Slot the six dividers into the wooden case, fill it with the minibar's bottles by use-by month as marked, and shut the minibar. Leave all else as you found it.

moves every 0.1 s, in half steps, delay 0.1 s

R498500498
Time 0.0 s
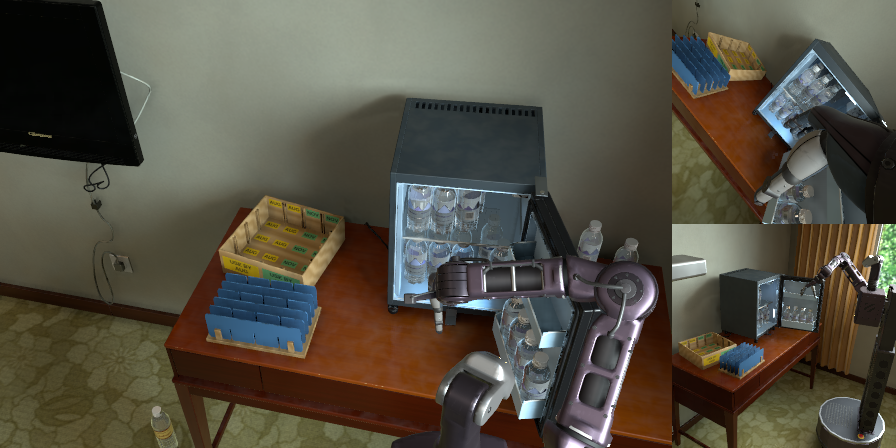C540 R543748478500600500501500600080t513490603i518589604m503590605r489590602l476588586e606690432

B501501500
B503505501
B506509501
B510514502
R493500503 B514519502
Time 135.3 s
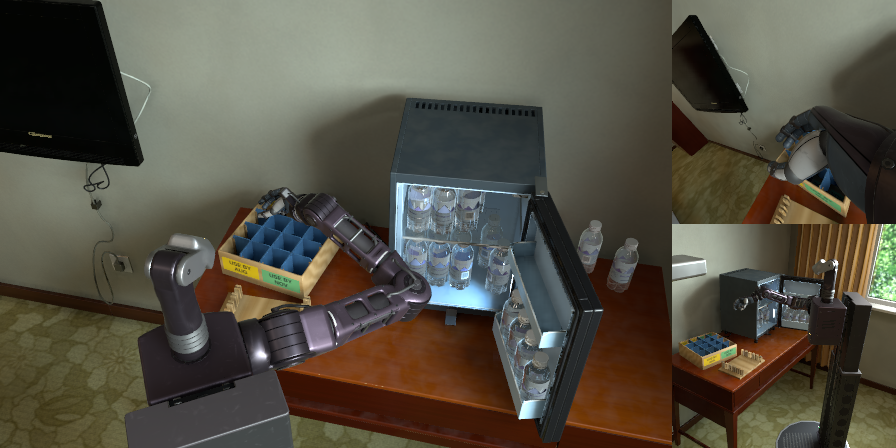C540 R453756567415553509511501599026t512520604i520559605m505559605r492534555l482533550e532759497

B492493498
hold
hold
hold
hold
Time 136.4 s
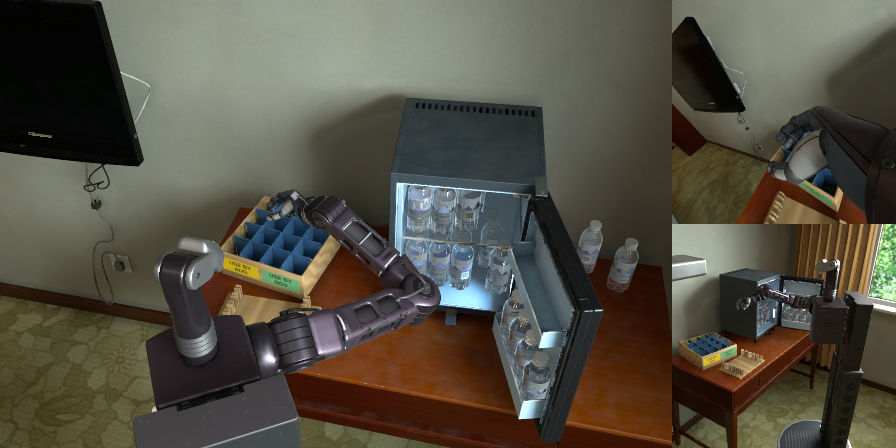C540 R456756566415553509511501599027t512519604i520559605m505559605r492534555l482533550e536758493

R559506473504520503500e558394431
R551504472504516503500e545334437
R543506473502514502500
R549510472502516502500
R566510469501520504500
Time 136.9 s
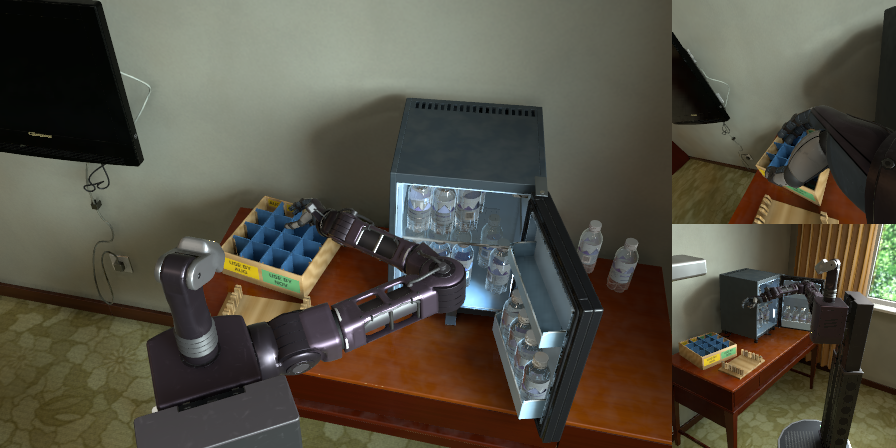C540 R470758560417550524527498596041t512513604i520567605m505567605r492534555l482533550e546727478

R581512463503524505500
R588516458503528505500
R594516457505532505500e518520406
R599518456505534505500e515538397
R599518456505532505500e510548394
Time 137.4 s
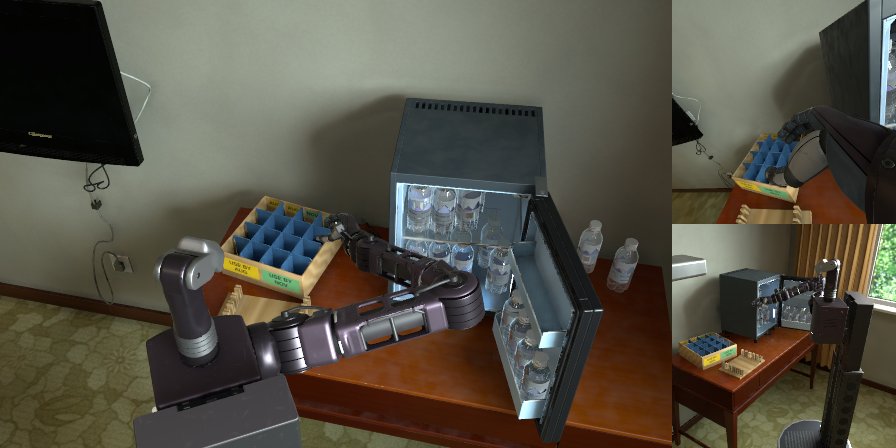C540 R493762551423545545549496587041t512513604i520567605m505567605r492534555l482533550e550728454

R601518456505532505500e499556398
R599520456505532505500e493554399
R601520456503534505500
R599518456503534505500
R598518458505532505500
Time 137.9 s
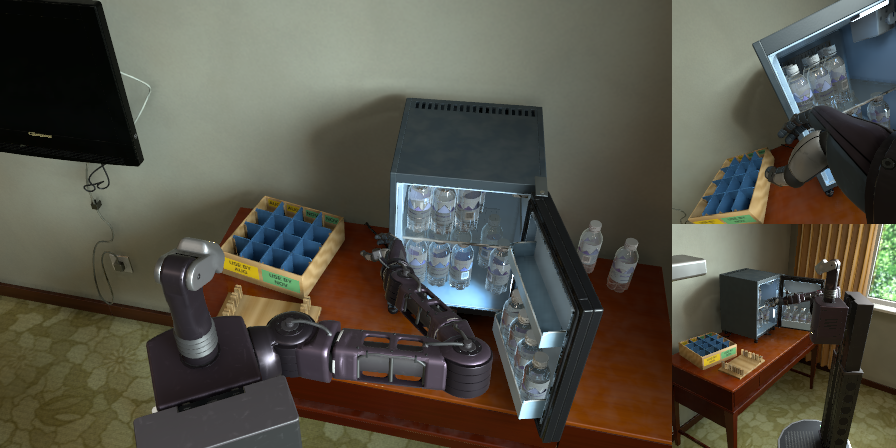C540 R520766540438539568572495569041t512513604i520567605m505567605r492534555l482533550e548740429

R600518458505532505500
R601516456505534505500
R599516456505534505500
R598516458505534505500
R600518458505534505500
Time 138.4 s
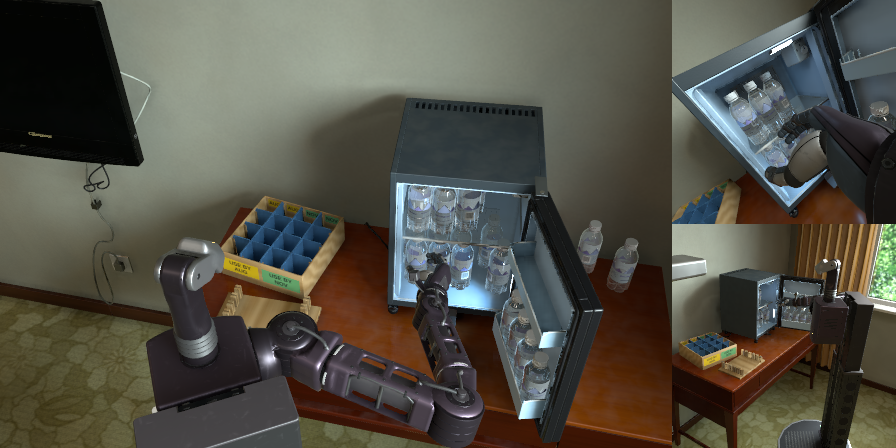C540 R547770529459532585589496545041t512513604i520567605m505567605r492534555l482533550e541749414

R598518460505532505500
R594516461505532505500e486522486
R576512468503528505500e495506495
R559508475503520505500e498500498
R535506486502512502500e500500500
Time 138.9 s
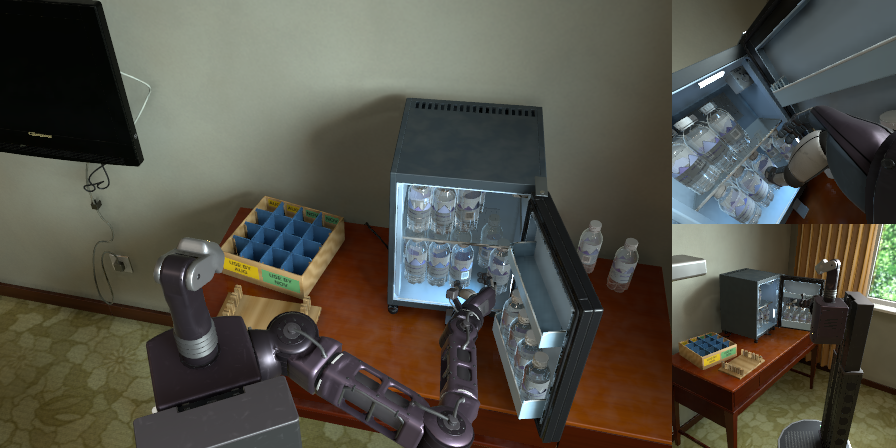C540 R573774519482527595598500518041t512513604i520567605m505567605r492534555l482533550e538754410

R513502494
hold
hold
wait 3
R495498505
hold
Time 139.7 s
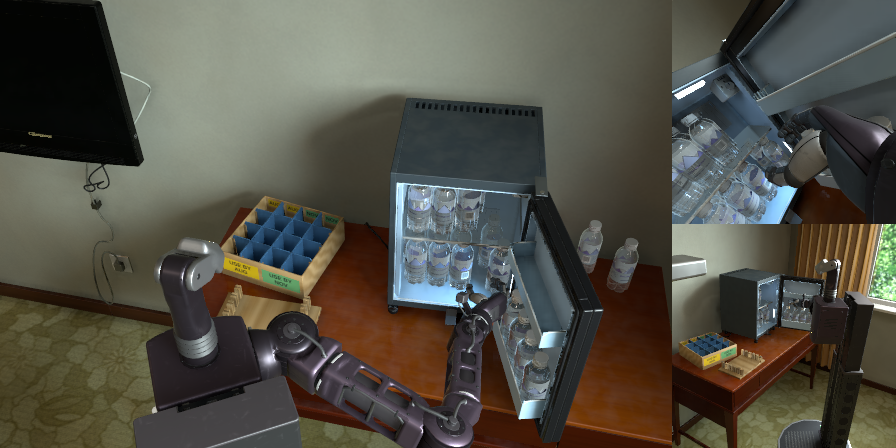C540 R575775518485526595599500516041t512513604i520567605m505567605r492534555l482533550e538754410

hold
R498500502
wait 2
B503502500
B509507500
B516514500
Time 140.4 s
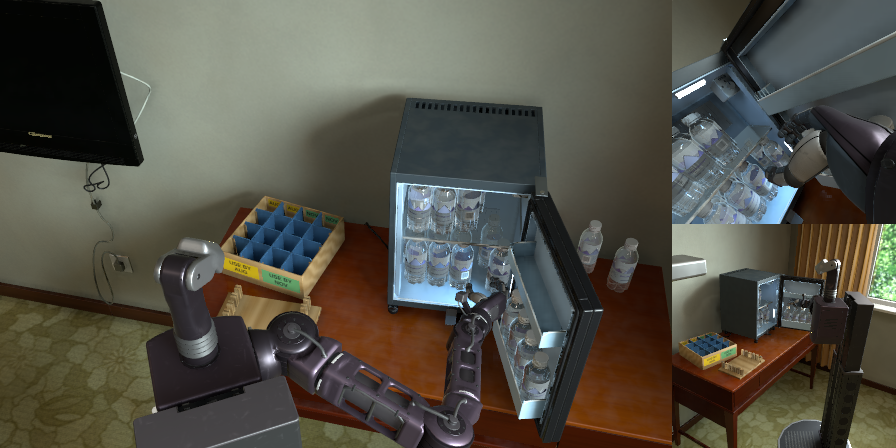C540 R575775519484526595599500516041t512513604i520567605m505567605r492534555l482533550e536754412

B523521500
B531527499
B537532499
B542537499
B545540500
